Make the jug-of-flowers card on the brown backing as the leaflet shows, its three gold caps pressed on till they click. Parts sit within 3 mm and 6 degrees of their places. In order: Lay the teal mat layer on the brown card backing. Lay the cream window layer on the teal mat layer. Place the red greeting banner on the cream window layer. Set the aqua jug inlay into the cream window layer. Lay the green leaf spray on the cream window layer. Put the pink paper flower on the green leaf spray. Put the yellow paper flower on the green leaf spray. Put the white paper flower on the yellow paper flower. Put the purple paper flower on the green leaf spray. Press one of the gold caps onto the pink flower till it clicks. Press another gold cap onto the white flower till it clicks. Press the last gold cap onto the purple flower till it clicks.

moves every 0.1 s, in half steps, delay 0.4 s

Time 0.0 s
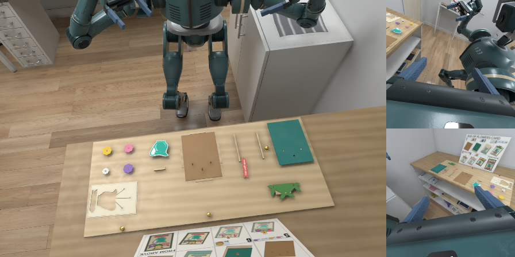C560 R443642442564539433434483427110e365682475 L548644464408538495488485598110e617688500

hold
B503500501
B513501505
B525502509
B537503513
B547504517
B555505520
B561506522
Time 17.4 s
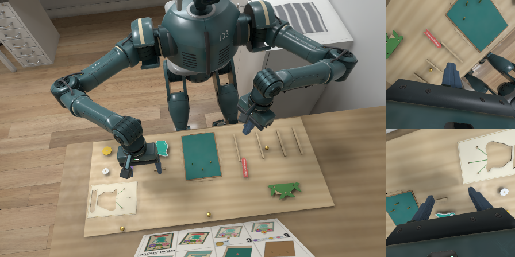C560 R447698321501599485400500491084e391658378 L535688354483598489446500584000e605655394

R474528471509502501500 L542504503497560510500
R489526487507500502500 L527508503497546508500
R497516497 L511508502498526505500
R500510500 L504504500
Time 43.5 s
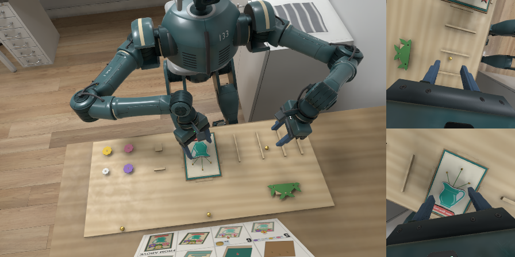C560 R494704346521595477426499433080e409659366 L558690350468595497490500599049e618664407

R408490494500508500500 L517506438
R404500496500508500500e424508559 L518508440499500503500
R404500496502510499500e430506563 L518512440
R405500493500510500500e437510565 L516518440499500503500
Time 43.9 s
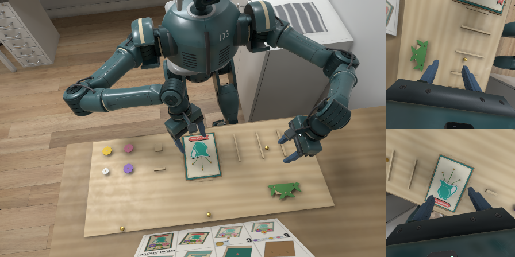C560 R487690345519595476423499436080e404654369 L562692335466594497490499600056e612664400

R405500493501508502500e443512564 L515524443
R404500496501508502500e447508569 L513530455
R406502495500508500500 L509534469498500501500
R415502496500508500500 L505530485
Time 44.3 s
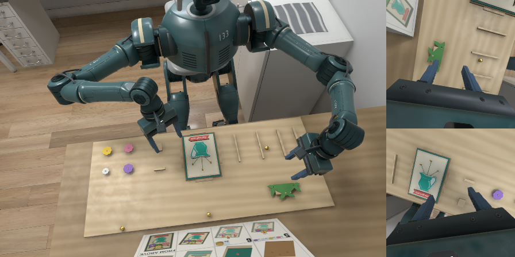C560 R466688344518595475419500441080e387656382 L566693322465594497490499599056e604662393

R426502496500510500500 L502522495499498503500
R447504497501508502500 L502514499
R467506498501506502500 L500506500500500500500
R482506498
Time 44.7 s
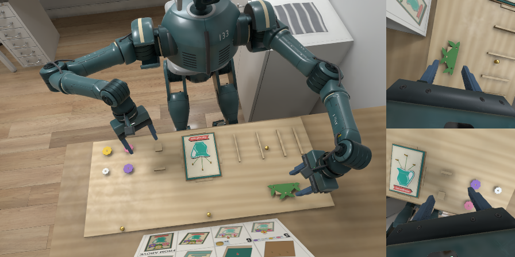C560 R445689343517595474416500446080e376658397 L569700312464593497490500600056e595662387

R493506498 L500500500
hold
hold
hold
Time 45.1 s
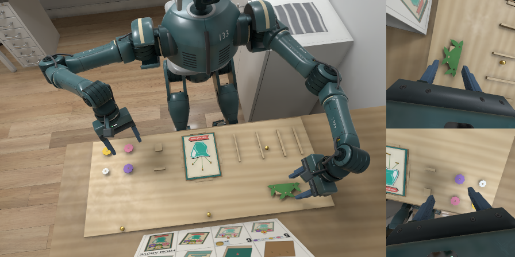C560 R433689343515595473413500451080e372660406 L569703311463593496489500599056e595664387

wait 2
L498508501
L498514501500498500500
L496520500
L493522498
